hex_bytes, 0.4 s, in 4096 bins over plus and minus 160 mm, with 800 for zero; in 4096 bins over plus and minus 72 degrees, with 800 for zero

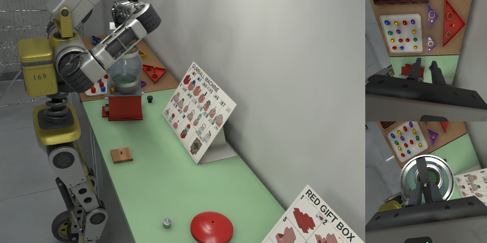R -229 681 1642, -5 94 34, 99 0 15, 21. L -224 707 1941, 0 100 0, 99 0 13, 26. Base. Camera 1024, 3 54 84, 100 -5 0

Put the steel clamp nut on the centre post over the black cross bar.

800800800800800800B02800800800800800800C32800800800
